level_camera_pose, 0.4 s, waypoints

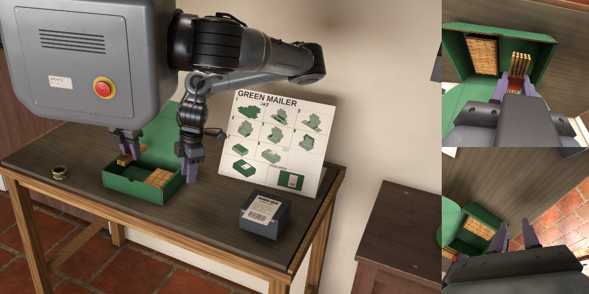R -79 781 1125, -8 100 4, 41 7 -91, 30. L -273 801 1270, 9 98 18, -87 -1 49, 31. Base. Camera 927, 1 52 85, 100 -2 0
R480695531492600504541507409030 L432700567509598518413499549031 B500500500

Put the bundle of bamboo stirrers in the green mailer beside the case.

L436702566508598519410499543025
